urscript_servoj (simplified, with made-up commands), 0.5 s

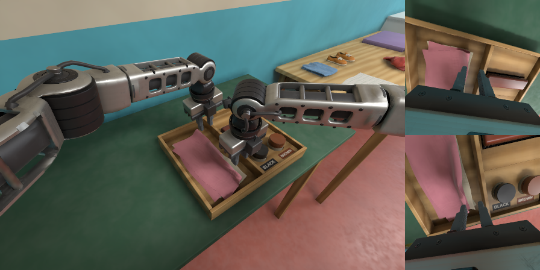R joints 84 30 -95 103 -107 85 40, 448 -102 85, 15 -8 -99, 56 -82 15, 26. L joints 85 -1 -97 45 88 -72 -99, 591 -6 83, 15 -7 -99, 56 -82 15, 26. Torso joints 424. Base. Camera 122 0 481, 72 0 -69, 1 -100 0
right: servoj([1.4621, 0.5217, -1.6581, 1.7899, -1.8605, 1.4885, 0.6913])
right: rq_move(195)
left: servoj([1.4877, -0.0103, -1.6961, 0.7859, 1.5392, -1.2642, -1.7248])
left: rq_move(194)
set_torso([0.424])
set_base([0.000, 0.000, 0.0000])

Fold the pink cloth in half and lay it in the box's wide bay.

right: servoj([1.5664, 0.5598, -1.5758, 1.8923, -1.7415, 1.6041, 0.7254])
right: rq_move(56)
left: servoj([1.6275, 0.2461, -1.6736, 1.1362, 1.5837, -1.3584, -1.6425])
left: rq_move(59)
set_base([0.000, 0.000, -0.0002])
